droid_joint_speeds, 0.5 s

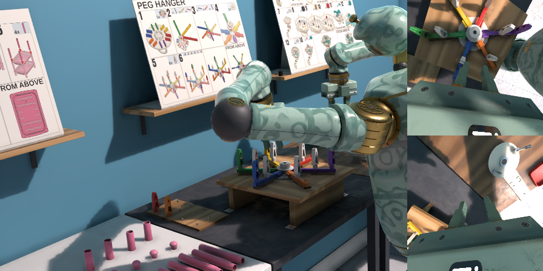R joints 147 55 -121 118 142 -100 119, 468 -263 190, 1 -1 -100, -54 -84 0, 40. L joints 126 60 -91 126 145 -98 20, 421 183 211, -1 -30 -95, -97 -21 8, 28. Torso joints 186. Base. Camera -442 1325 610, 68 -69 -24, -72 -69 -9

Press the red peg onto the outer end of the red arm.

[0.00, 0.00, 0.00, 0.00, 0.00, 0.00, 0.00, 0.64, -0.11, 0.02, -0.17, -0.49, -0.49, 0.14, 0.37, 0.74, 0.001, 0.000, 0.000, 0.000]
